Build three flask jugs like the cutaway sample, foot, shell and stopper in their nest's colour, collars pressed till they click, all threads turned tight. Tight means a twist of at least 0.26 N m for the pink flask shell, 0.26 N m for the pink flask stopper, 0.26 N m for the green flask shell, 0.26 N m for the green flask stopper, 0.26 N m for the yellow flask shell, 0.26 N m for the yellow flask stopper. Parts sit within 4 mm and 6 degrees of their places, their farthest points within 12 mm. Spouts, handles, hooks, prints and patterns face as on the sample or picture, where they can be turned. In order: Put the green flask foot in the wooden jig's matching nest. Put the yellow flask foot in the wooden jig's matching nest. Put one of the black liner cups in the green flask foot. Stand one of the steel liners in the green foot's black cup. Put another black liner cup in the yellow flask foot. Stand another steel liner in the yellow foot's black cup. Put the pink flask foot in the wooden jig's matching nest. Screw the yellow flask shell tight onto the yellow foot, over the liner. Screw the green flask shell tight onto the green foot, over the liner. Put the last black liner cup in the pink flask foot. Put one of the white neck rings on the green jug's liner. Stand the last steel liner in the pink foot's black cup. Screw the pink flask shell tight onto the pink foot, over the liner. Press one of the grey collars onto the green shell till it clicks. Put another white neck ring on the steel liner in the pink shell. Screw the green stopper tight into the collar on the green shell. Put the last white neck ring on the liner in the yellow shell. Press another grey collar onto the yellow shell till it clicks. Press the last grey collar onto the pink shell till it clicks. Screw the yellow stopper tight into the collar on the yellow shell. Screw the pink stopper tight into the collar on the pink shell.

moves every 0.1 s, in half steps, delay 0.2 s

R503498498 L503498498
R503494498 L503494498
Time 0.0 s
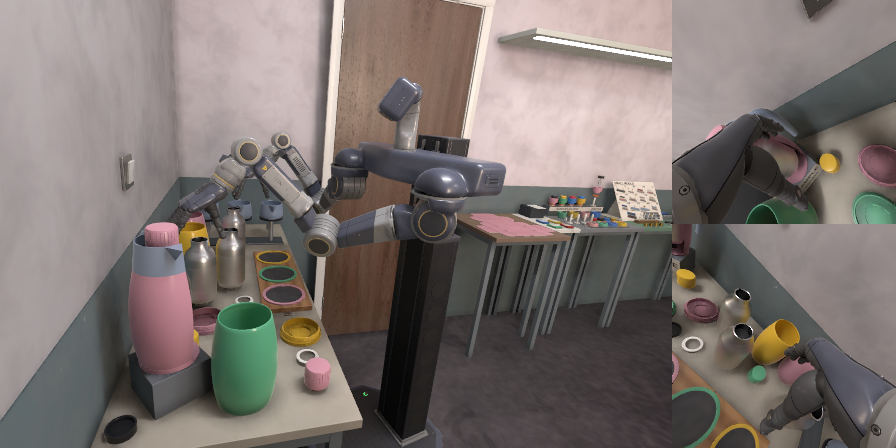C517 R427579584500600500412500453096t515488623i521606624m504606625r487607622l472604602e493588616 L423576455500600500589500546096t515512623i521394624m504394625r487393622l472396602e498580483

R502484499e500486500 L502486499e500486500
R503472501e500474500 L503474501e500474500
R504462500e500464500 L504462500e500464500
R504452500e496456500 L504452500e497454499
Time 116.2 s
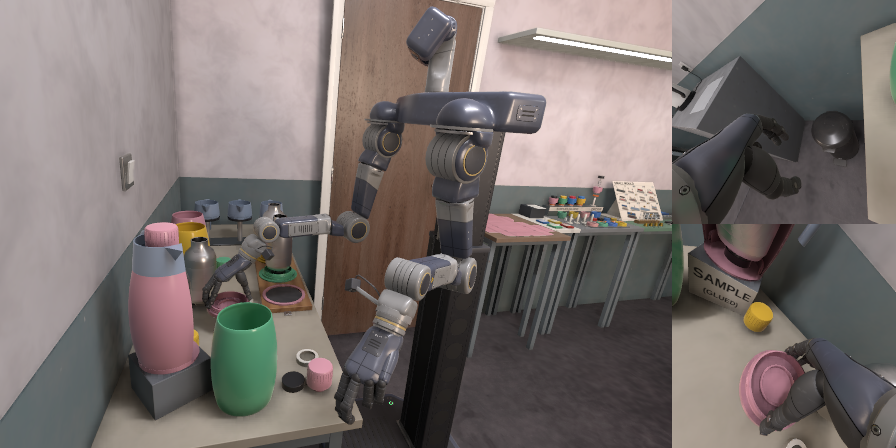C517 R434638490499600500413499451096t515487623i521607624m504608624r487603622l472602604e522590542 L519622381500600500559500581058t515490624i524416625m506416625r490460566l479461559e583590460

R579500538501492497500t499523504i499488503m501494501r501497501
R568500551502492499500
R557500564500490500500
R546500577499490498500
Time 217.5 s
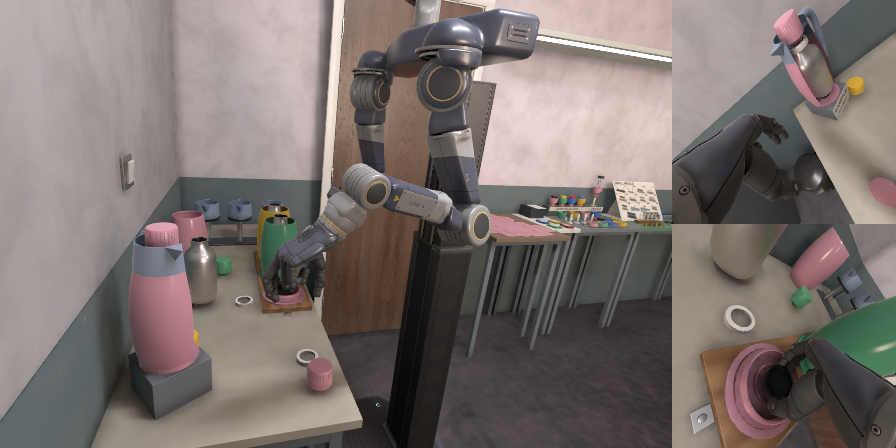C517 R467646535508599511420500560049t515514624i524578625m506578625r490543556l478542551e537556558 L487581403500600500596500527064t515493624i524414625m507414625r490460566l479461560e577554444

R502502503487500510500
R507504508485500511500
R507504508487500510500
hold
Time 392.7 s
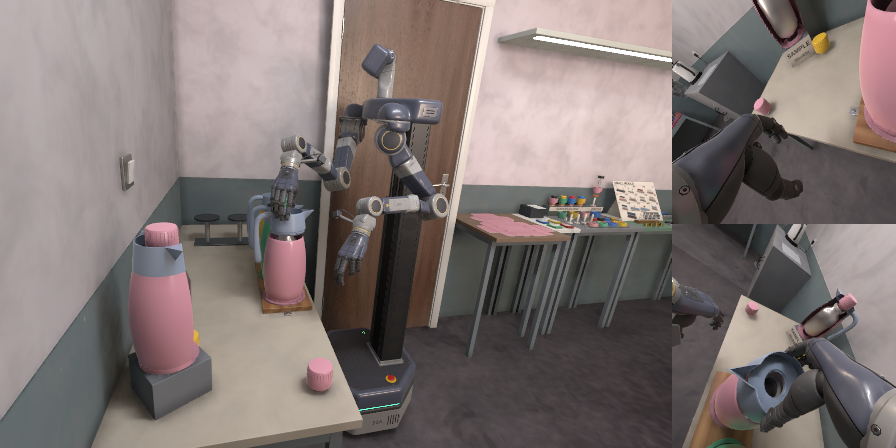C517 R468579534500600499492499400096t515490624i521604625m504605626r488598622l472598605e507563617 L517622510500600500545500589066t515494624i524413625m507413625r490459565l478461559e596575575

R499524503506496506500
R499520503503498505500
R501516502
R502514503
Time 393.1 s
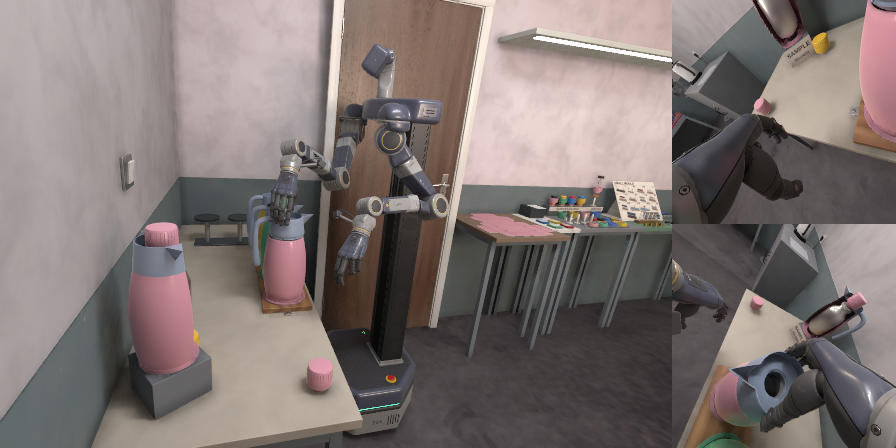C517 R468583534496600504496504400096t515490624i521604625m504605626r488598622l472598605e506563617 L517622510500600500545500589066t515494624i524413625m507413625r490459565l478461559e596575575

R502510503
hold
Rt500527504m500492500r501497501
hold
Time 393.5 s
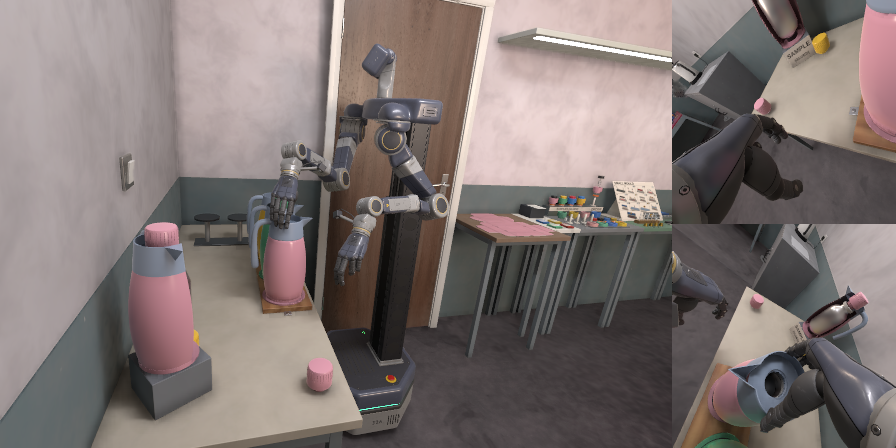C517 R467585534495600503496503400096t515490624i521604625m504605625r488598622l472598605e506564618 L517621510500600500545500589066t515494624i524413625m507413625r490459565l478461559e596575575

hold
R500506504
R500500504
R502492503
R502482503
R502474503
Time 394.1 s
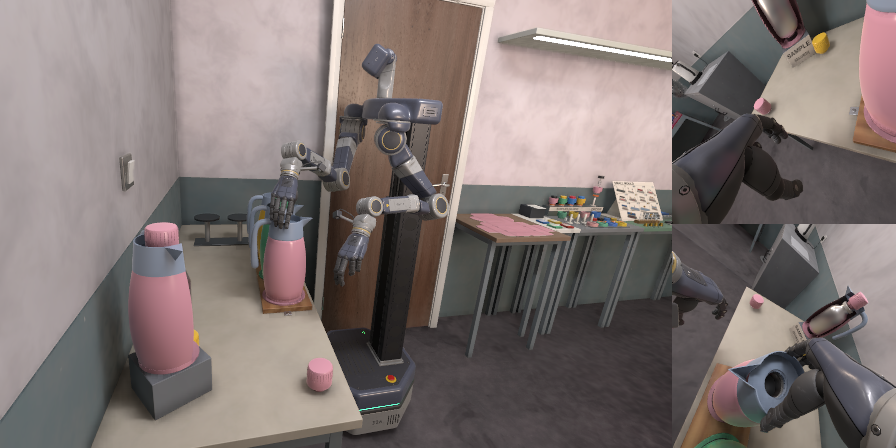C517 R467585534495600503496503400096t515490624i521604625m504605625r488598623l472598605e506564617 L517622510500600500545500589066t515494624i524413625m507413625r490459565l478461559e596575575

R502472503
R502478503
R502486503
R501492502
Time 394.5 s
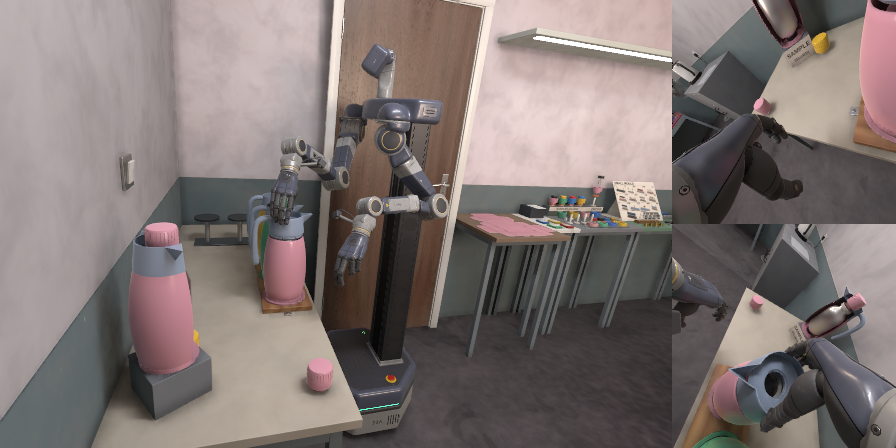C517 R467581534495600504496504400096t515490624i521604625m504605625r488598623l472598605e506562616 L517622510500600500545500589066t515494624i524413625m507413625r490459565l478461559e596575575

hold
hold
R502498503
hold
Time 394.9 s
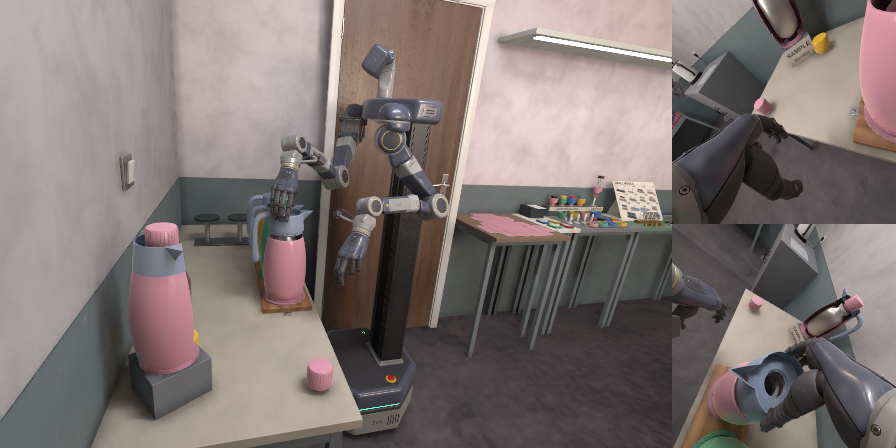C517 R467579534495600504496504400096t515490624i521604625m504605625r488598623l472598605e505561616 L517622510500600500545500589066t515494624i524413625m507413625r490459565l478461559e596575575

hold
R504506503
R504514503
R504518503498500501500
R504520503
R504518503
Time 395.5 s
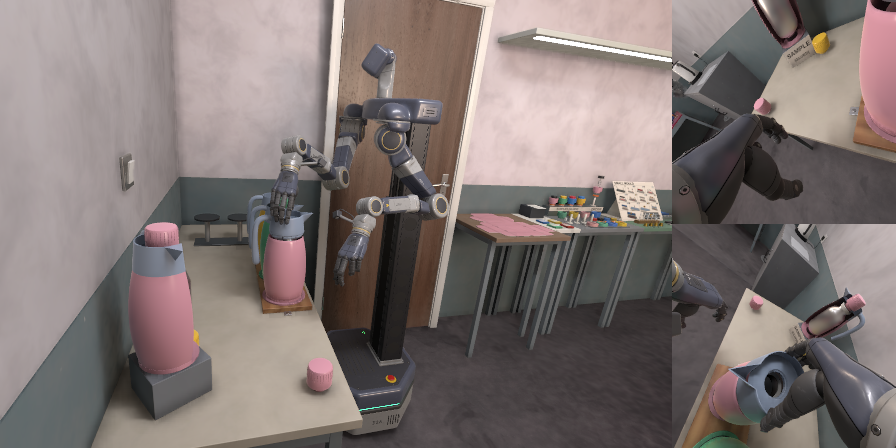C517 R468582534495600504496504400096t515490624i521604625m504605625r488598623l472598605e506562616 L517622510500600500545500589066t515494624i524413625m507413625r490459565l478461559e596575575

R504516503e508504502
R502510503
R502510503
R504510503
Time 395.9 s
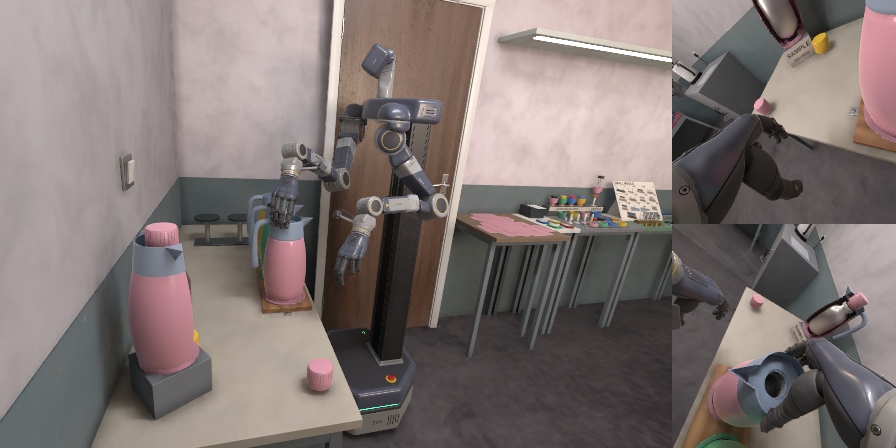C517 R468585534495600503496503400096t515490624i521604625m504605625r488598623l472598605e507564618 L517621510500600500545500589066t515494624i524413625m507413625r490459565l478461559e596575575

Rt501526504i499484503m499492501r501498500
hold
hold
R502510503
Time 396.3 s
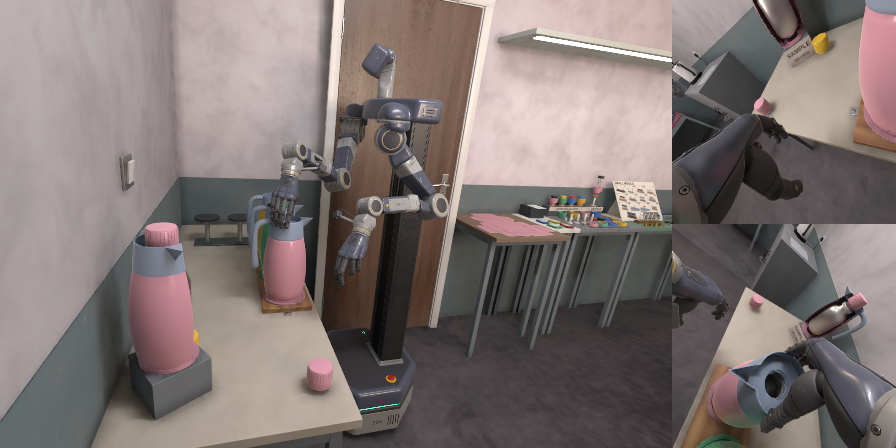C517 R468585534494600502496502400096t515490624i521603625m504604625r488598622l472598605e507564618 L517622510500600500545500589066t515494624i524413625m507413625r490459565l478461559e596575575

R503514505
R505522504
R504528503
R503536505
R503542505t501531504i500485503m501492501r500498500
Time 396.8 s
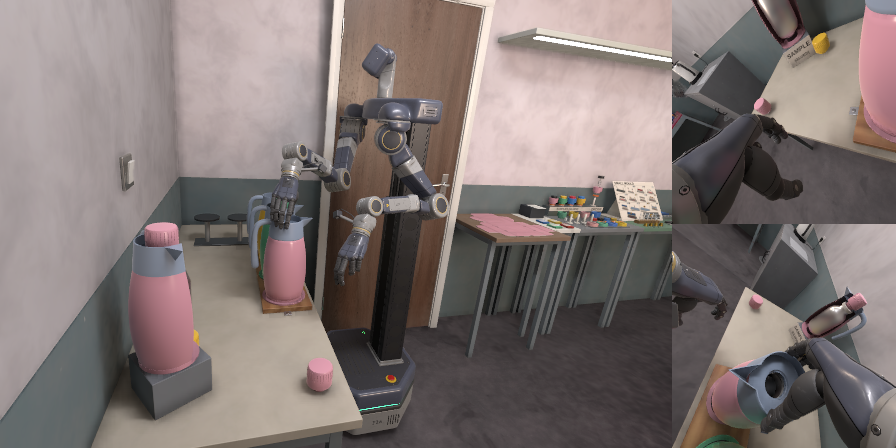C517 R468585534494600502496502400096t514489623i521603625m504604625r488598622l472598605e507564618 L517621510500600500545500589066t515494624i524413625m507413625r490459565l478461559e596575575

hold
R502536503
R502526503
R503516505
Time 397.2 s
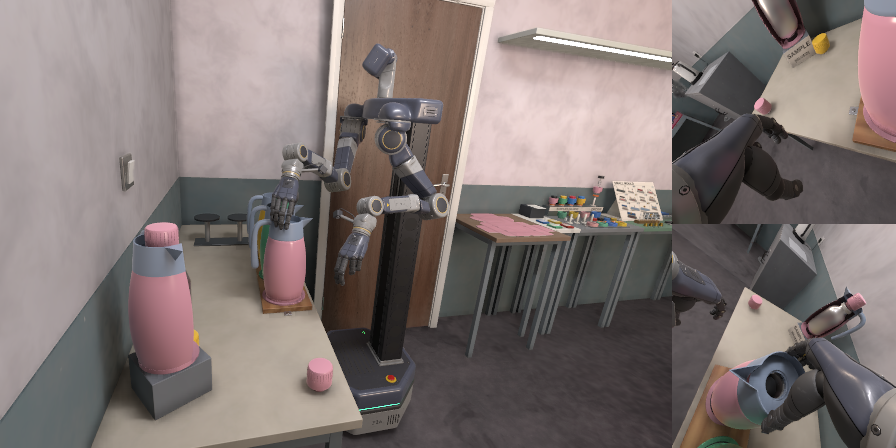C517 R468586534494600501495501400096t513489623i520603625m504604625r487598622l472598605e507565618 L518621511500600500545500589066t515494624i524413625m507413625r490459565l478461559e596575575

R502506503
R502496503
R503494505
R503492505
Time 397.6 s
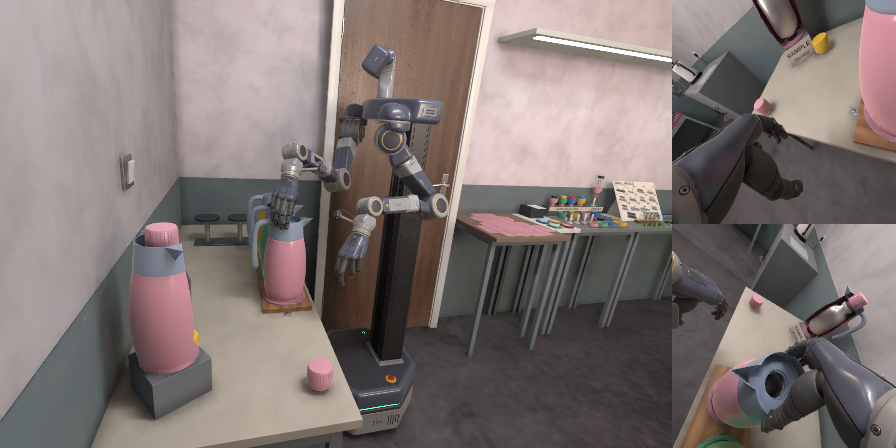C517 R468585534494600503496502400096t514490624i521603625m504604625r487598622l472598605e507564618 L517622510500600500545500589066t515494624i524413625m507413625r490459565l478461559e596575575

R503490505
hold
Rt499528504i499483504m500490501r501497500
hold
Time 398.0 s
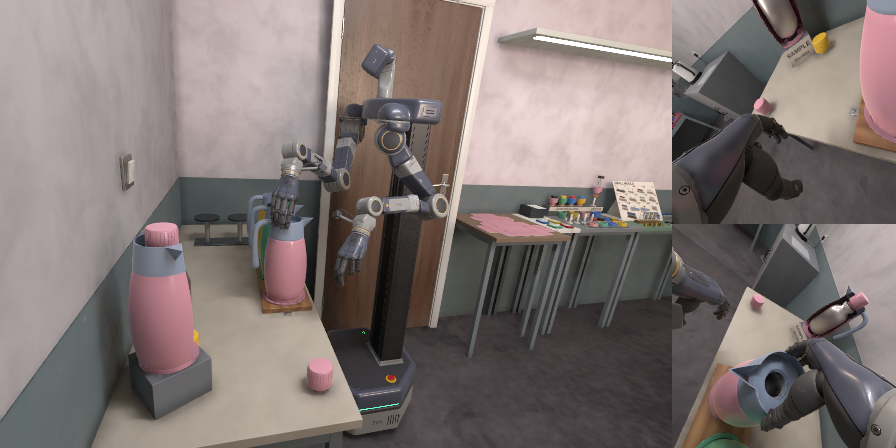C517 R468585534495600503496503400096t515491624i521603625m504605625r487598622l472598605e507564618 L517622510500600500545500589066t515494624i524413625m507413625r490459565l478461559e596575575

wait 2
R501494502
R501496502
R501498502
R502500503
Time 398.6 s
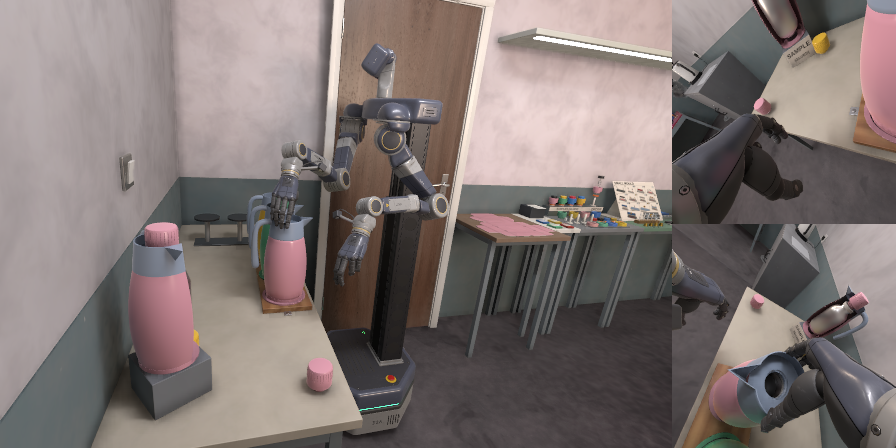C517 R468585534495600504496503400096t515490624i521604625m504604625r487598622l472598605e507564617 L517622510500600500545500589066t515494624i524413625m507413625r490459565l478461559e597575575

R504502503t499522504i500487503m500493501
Rt500507502i500496501m500498500r500499500
Rt500499500i500501500m500501500r500501500l500501499
Rt500499499i500502499m500502499r500503500l500502498
Rt500498500i500503499m500504499r500504500l500504498
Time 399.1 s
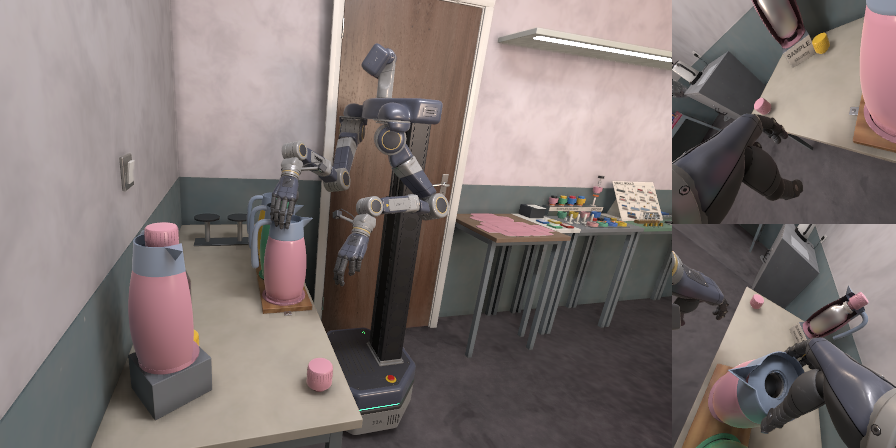C517 R468585534495600503496503400096t514489623i521604625m504605625r487598622l472598605e507564618 L517621510500600500545500589066t515494624i524413625m507413625r490459565l478461559e596575575

R502500503t500497499i500504498m500505498r500505500l500505497
Rt501492496i500507496m500507497r500512496l500509495
Rt501493496m500504498
Rt501497497
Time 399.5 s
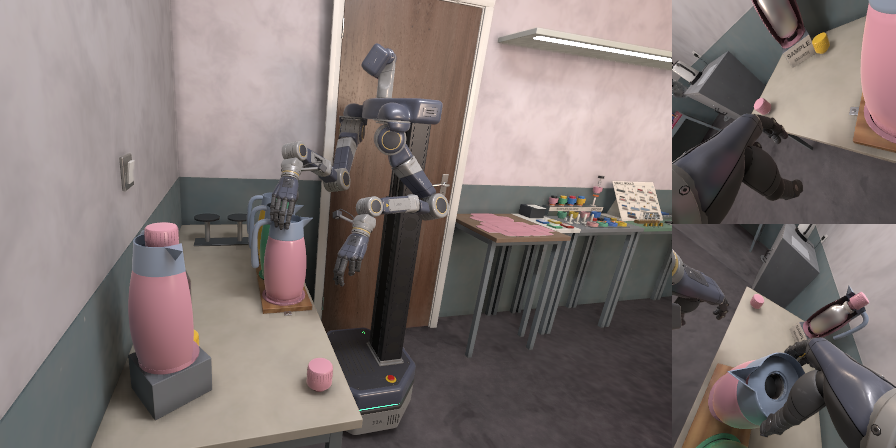C517 R468585534495600503496503400096t514485622i521607623m504609624r487603622l472602603e507564618 L517622510500600500545500589066t515494624i524413625m507413625r490459565l478461559e596575575

Rt500501500l500502499
hold
hold
Rt500500499
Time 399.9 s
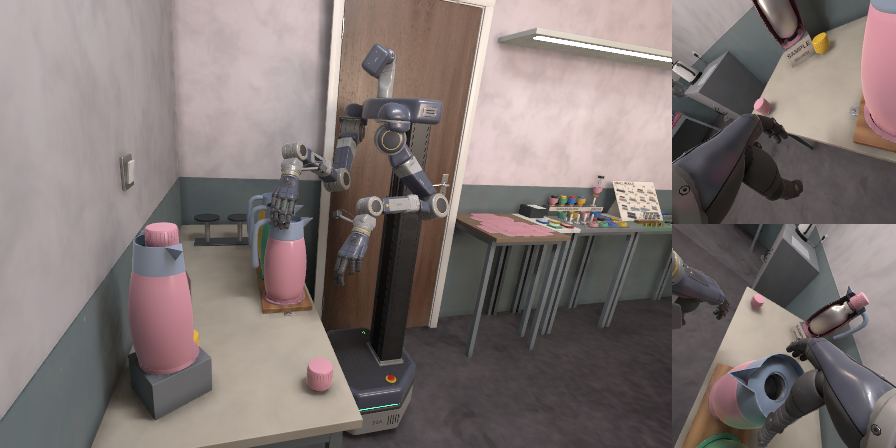C517 R468585534495600503496503400096t515480619i521613620m504613622r487613618l472610599e507564618 L517622510500600500545500589066t515494624i524413625m507413625r490459565l478461559e596575575

Rl500501499
hold
hold
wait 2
R501494502
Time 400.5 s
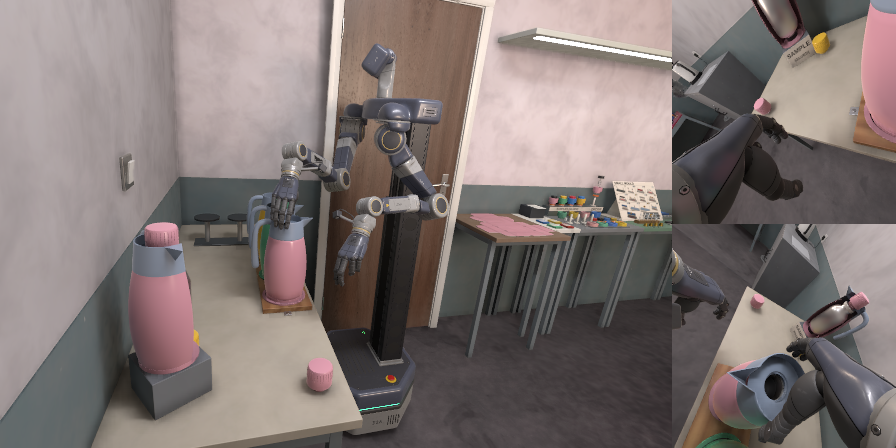C517 R468585534495600504496503400096t515481619i521613620m504613622r487613618l473608600e507564618 L517622510500600500545500589066t515494624i524413625m507413625r490459565l478461559e596575575

R501484502
R502470503
R502456503
R502448503
R501456502
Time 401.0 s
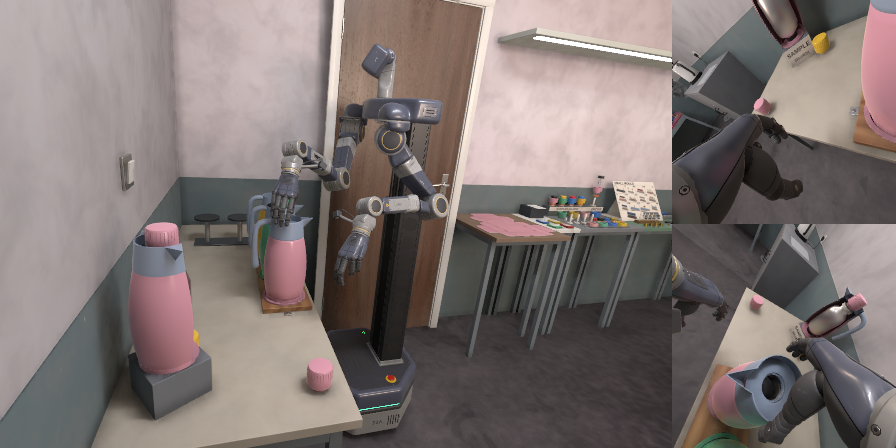C517 R468582534495600503496503400096t515481619i521613620m504613622r487613618l473608600e507563617 L517622510500600500545500589066t515494624i524413625m507413625r490459565l478461559e596575575

R501470502
R502484503
hold
hold
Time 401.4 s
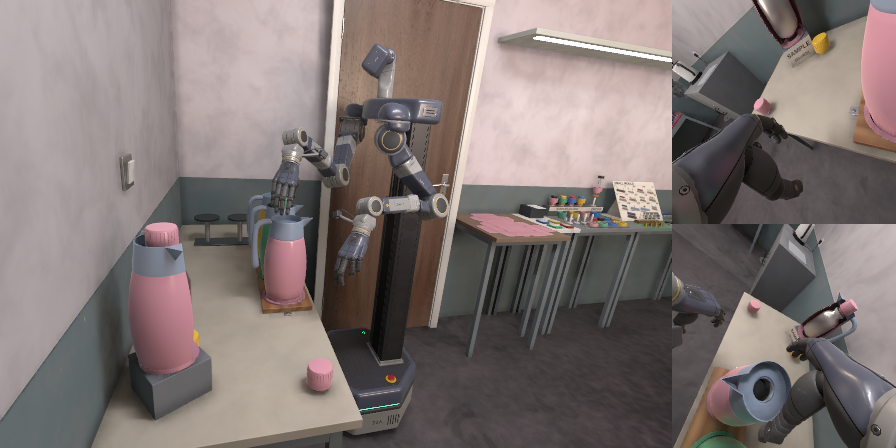C517 R468573534495600504496503400096t515481619i521613620m504613622r487613618l473608600e505559614 L517622510500600500545500589066t515494624i524413625m507413625r490459565l478461559e596575575

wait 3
Rl499503498
hold
hold
Ri500499501
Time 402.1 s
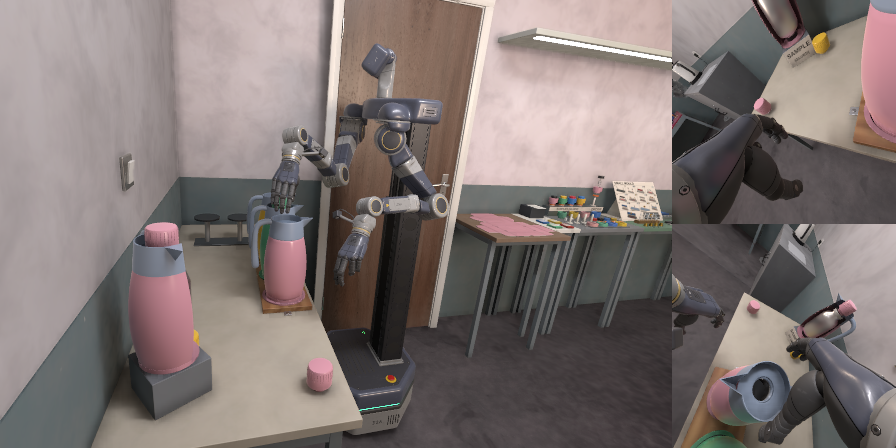C517 R468573534495600504496503400096t515481619i521613620m504613622r487613618l472610599e505559614 L517622510500600500545500589066t515494624i524413625m507413625r490459565l478461559e596575575

Rt500501501i501498502m500499500r500492502l500499501
Rt500504503i502495503m501497501r500460499l501478509
Rt500506503i502494503m502495502r502433475l505445503
Rt500506503m502495503r503443454l507433474
Rr503471453l505455455
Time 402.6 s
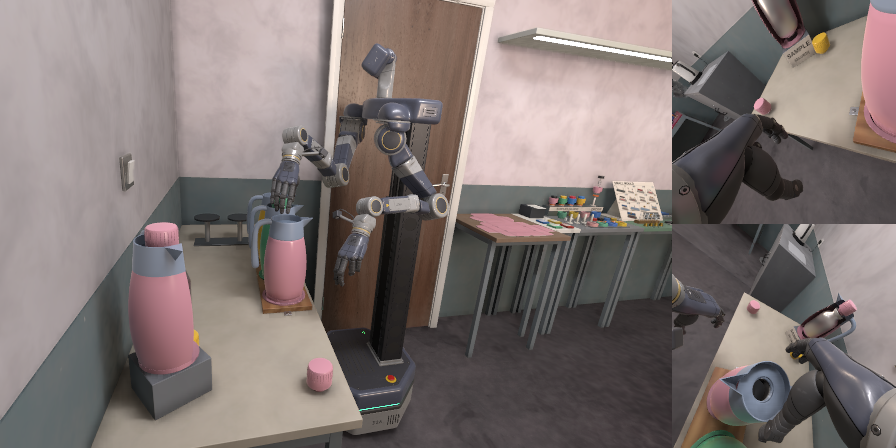C517 R468573534495600504496503400096t515482620i522611622m504612622r487598620l472605602e505559614 L517622510500600500545500589066t515494624i524413625m507413625r490459565l478461559e596575575

Rl502484464
Rl501499483
Rr500500497
Rr500500498l500501497 B500501500
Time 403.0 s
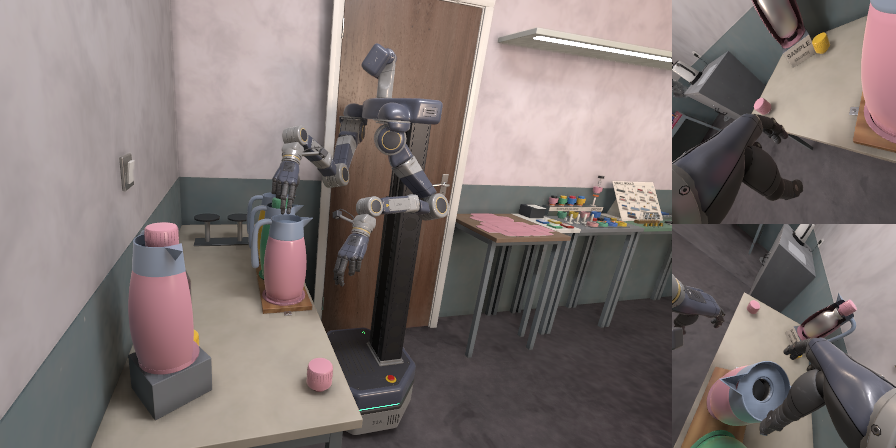C517 R468573534495600504496503400096t515488623i523606624m506607625r490540570l478538566e505559614 L517622510500600500545500589066t515494624i524413625m507413625r490459565l478461559e596575575

Rl500500499 B501506500
Rl500500499 B503513500
B505519500
B506525500
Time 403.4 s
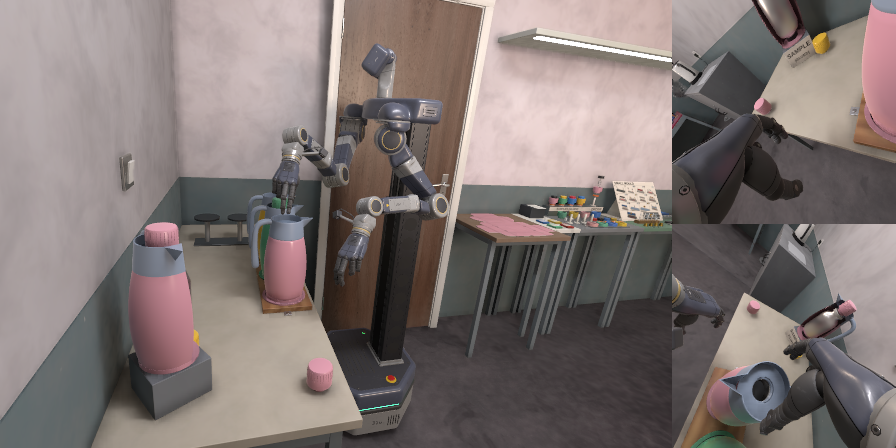C517 R468573534495600503496503400096t515488623i523606624m506607625r490540566l478539560e505559613 L517621510500600500545500589066t515494624i524413625m507413625r490459565l478461559e597575574

B507532500
R502500499 B509537499
B510542499
B511546500
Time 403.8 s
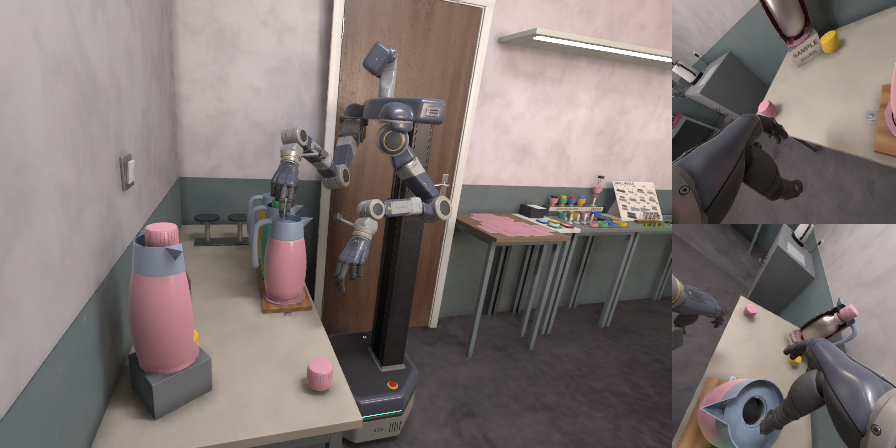C517 R468573522495600503496503400096t515488623i523606624m506607625r490540566l478539560e506559602 L518621498500600500545500589066t515494624i524413625m507413625r490459565l478461559e597575563

B511550500
B512554500
B513557499
B514559499
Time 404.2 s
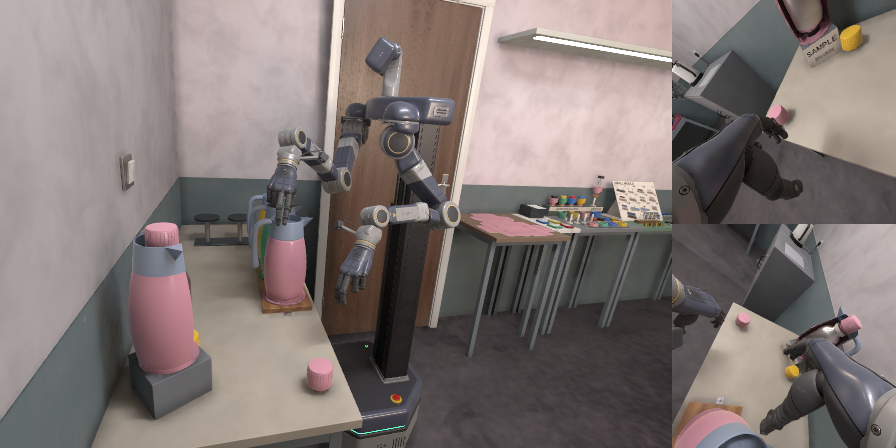C517 R469573502495600503496503400096t515488623i523606624m506607625r490540566l478539560e507559581 L518622478500600500545500589066t515494624i524413625m507413625r490459565l478461559e598575542

B514560500
B514561500
B514561500
B514560499
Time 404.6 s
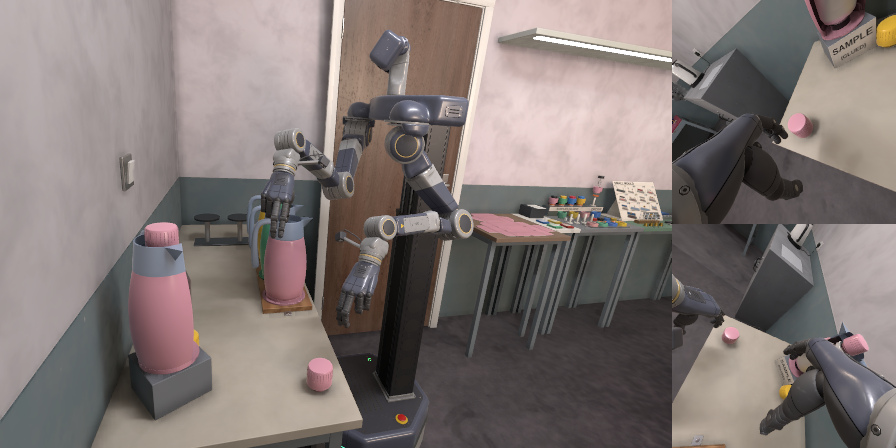C517 R470573475495600504496503400096t515488623i523606624m506607625r490540566l478539560e508559555 L519622451500600500545500589066t515494624i524413625m507413625r490459565l478461559e599575515

B514559499
B514557500
B513554500
B512550500
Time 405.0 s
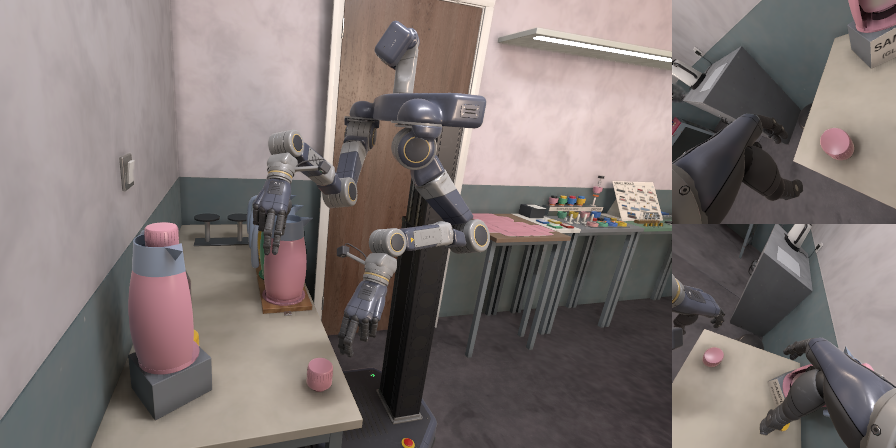C517 R471573447495600504495503400096t515488623i523606624m506607625r490540566l478539560e509559527 L520622423500600500546500589066t515494624i524413625m507413625r490459565l478461559e600575488

B511547499
B510542499
B508537500
B507532500
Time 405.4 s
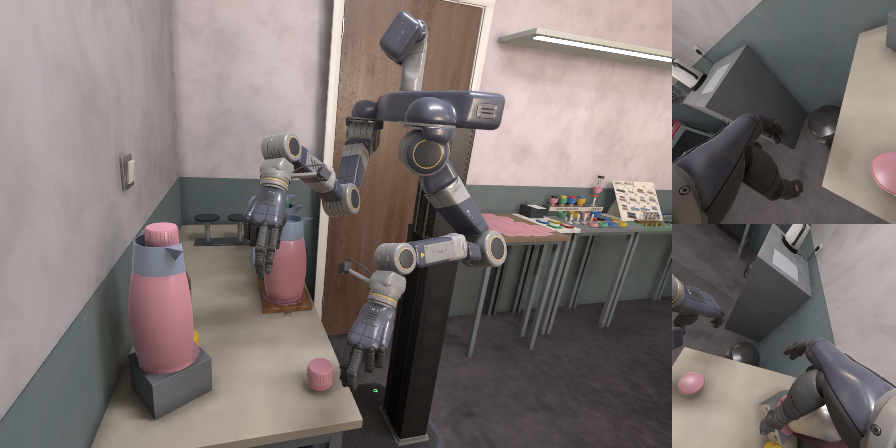C517 R471573424495600504495503400096t515488623i523606624m506607625r490540566l478539560e509559504 L521622400500600500546499589066t515494624i524413625m507413625r490459565l478461559e600575464

B506526500
B505520500
B503514500
B502507500
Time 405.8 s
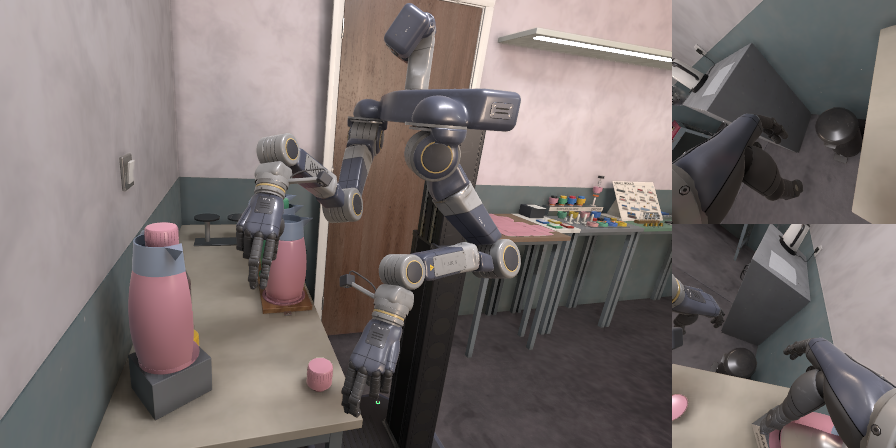C517 R472573409495600504495503400096t515488623i523606624m506607625r490540566l478539560e510559489 L521622385500600500546499589066t515494624i524413625m507413625r490459565l478461559e601575449

hold
hold
hold
hold
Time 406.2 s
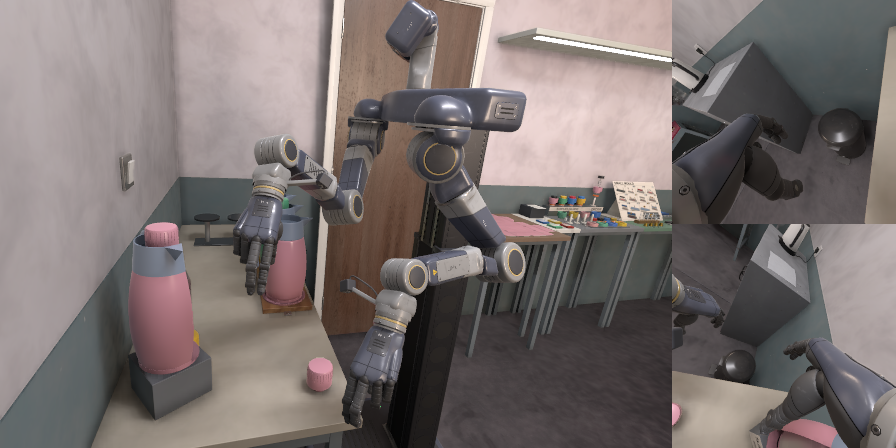C517 R472573405495600504495503400096t515488623i523606624m506607625r490540566l478539560e510559485 L521622381500600500546499589066t515494624i524413625m507413625r490459565l478461559e601575445

hold
hold
hold
hold
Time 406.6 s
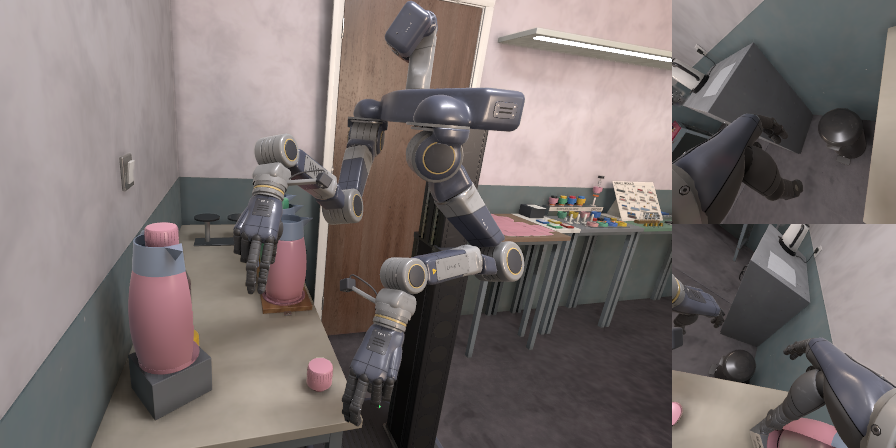C517 R472573405495600504495503400096t515488623i523606624m506607625r490540566l478539560e510559485 L521622381500600500546500589066t515494624i524413625m507413625r490459565l478461559e601575445

hold
hold
R495490507500506500500t500508502i500487502m500491500
R487480514500512500500t500512502i500485502m500488500
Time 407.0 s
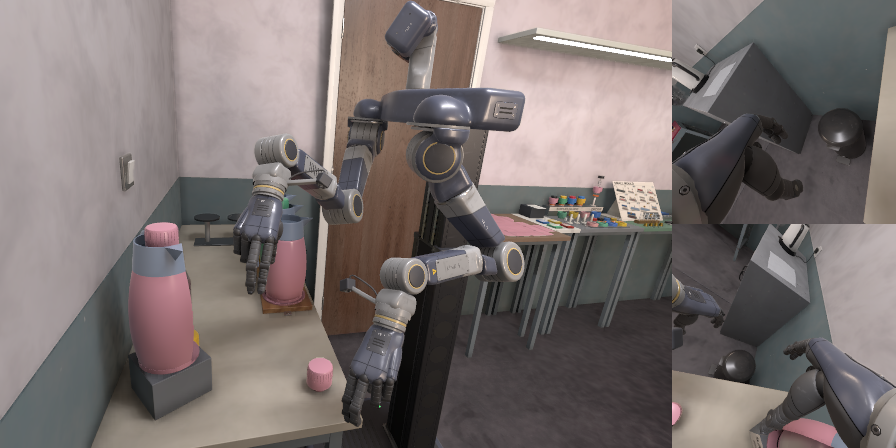C517 R472573405495600504495503400096t515488623i523606624m506607625r490540566l478539560e510559485 L521622381500600500546500589066t515494624i524413625m507413625r490459565l478461559e601575445

R476466523500520500500t500511501i500493501m500488500
R466454529499530498500t500503500i500497500m500495500
R460446534497536499500t500502499i500498499m500496500
R459444537497536499500t500502500
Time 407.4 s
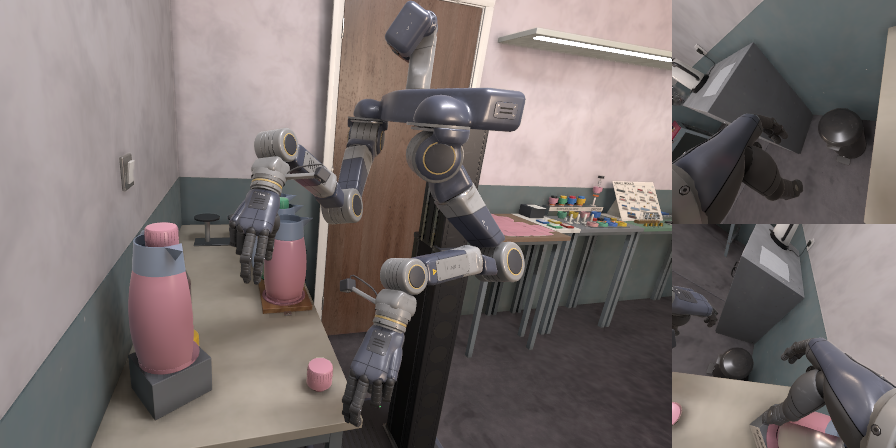C517 R469569408495600504486503401081t515499625i523594626m506595625r490540566l478539560e509558485 L521622381500600500546500589066t515494624i524413625m507413625r490459565l478461559e601575445

R457446538499536498500t500499500i500501500m500499500
R456446536500538500500t500506501i500497501m500496500r500500499l501500499
R455452539500536500500t500502500i500499500m500499500r500501500l501500500
R454456540499536498500
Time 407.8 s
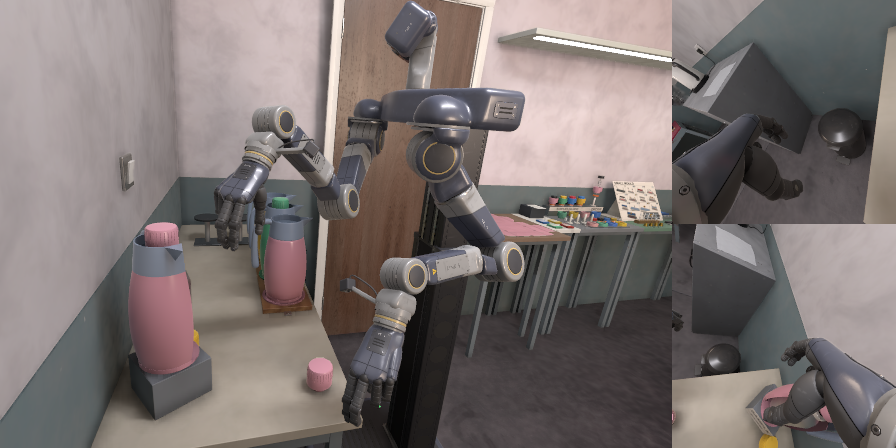C517 R460557415498600503460502409076t515500625i523592625m506592625r490540566l478539560e506555484 L521622381500600500546500589066t515494624i524413625m507413625r490459565l478461559e601575445

R450464542499536498500m500502500r500500501
R451468544498536501500
R449474545498538501500
R448480546500538500500
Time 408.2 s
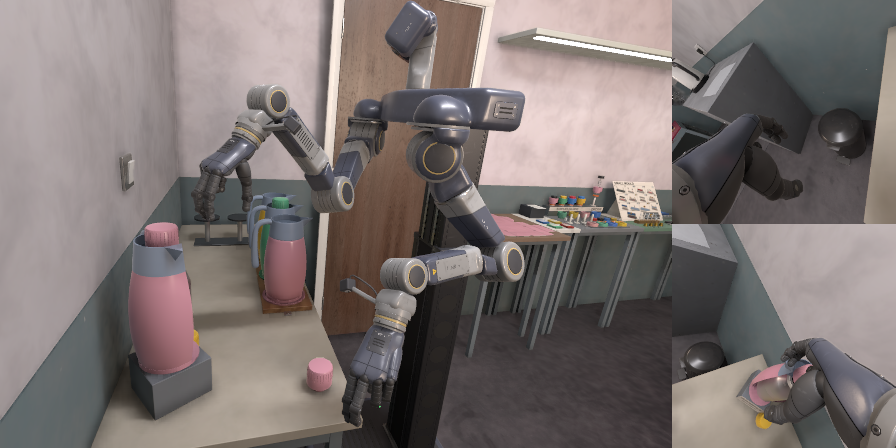C517 R449548424500600503436502423073t515503625i523591625m506591625r490540566l479539560e502550482 L521622381500600500546500589066t515494624i524413625m507413625r490459565l478461559e601575445

R444488547500536500500e482488501
R442490548498536501500
R442494548498536501500
R442500548498536501500
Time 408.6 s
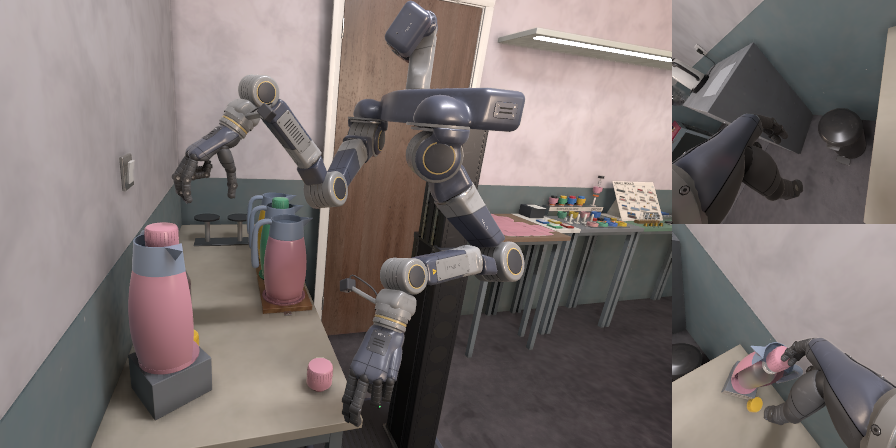C517 R437544433500600502417501445074t515503625i523591625m506591625r490540566l479539560e498548483 L521622381500600500546500589066t515494624i524413625m507413625r490459565l478461559e601575445

R446510547498534501500
R451518544498530501500
R459530537500526500500
R465542531500522500500
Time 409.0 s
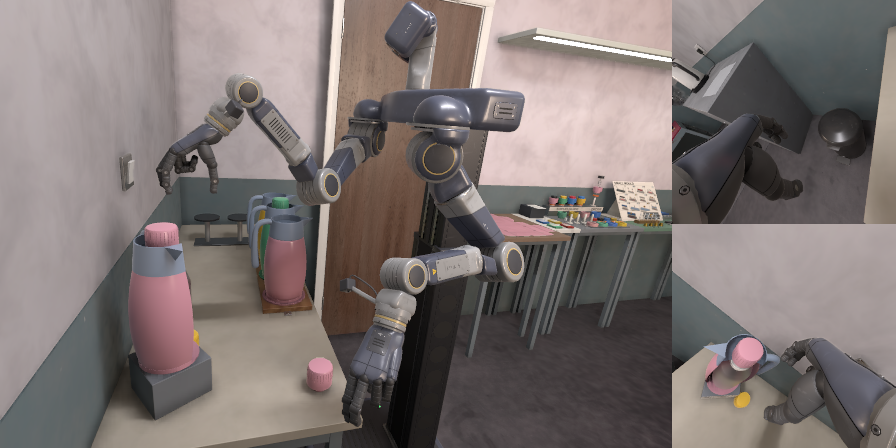C517 R424544443500600500405501470074t515503625i523591625m506591625r490540566l479539560e492547485 L521622381500600500546500589066t515494624i524413625m507413625r490459565l478461559e601575445

R474556524498518501500
R481568520499514503500
R487580514501508502500
R494590510500504500500
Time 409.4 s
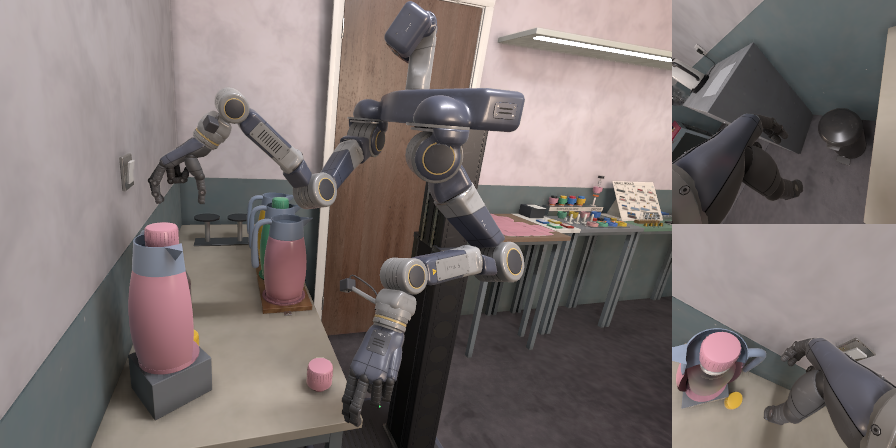C517 R416553450501600500401501487074t515503625i523591625m506592625r490540566l479539560e491551488 L521622381500600500546500589066t515494624i524413625m507413625r490459565l478461559e601575445

R500600504
R502604503
R502606503
R503606501e525536525
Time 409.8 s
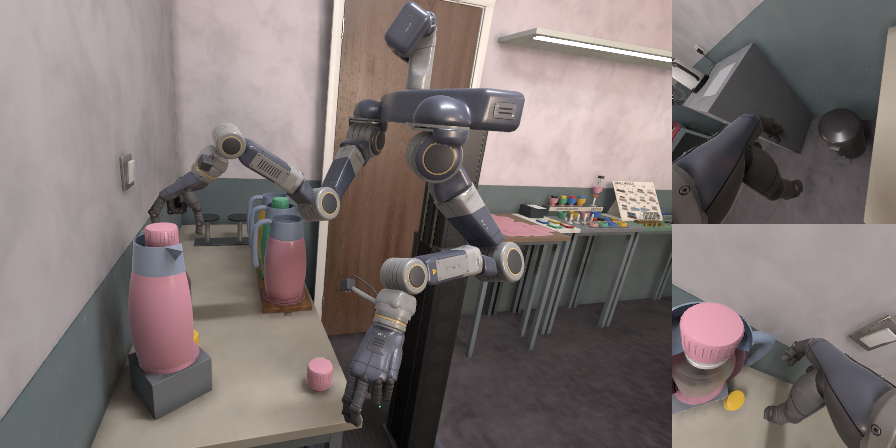C517 R414573452500600500400500491074t515503625i523591625m506592625r490540566l479539560e494562494 L521622381500600500546500589066t515494624i524413625m507413625r490459565l478461559e601575445

R503606501
R503606501
R500606504
R502604503
